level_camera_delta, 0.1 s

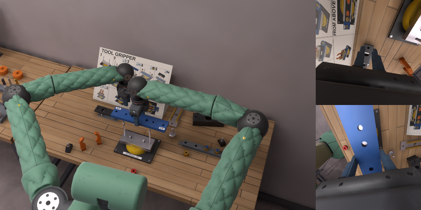R -80 1337 1142, 0 100 0, 36 0 93, 58. L -154 1434 1337, 0 100 0, -34 -1 -94, 20. Base. Camera 1566, 0 74 68, 100 0 0

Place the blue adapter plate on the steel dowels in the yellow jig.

R481524507501501500490 L500500500500500500500 B500500500
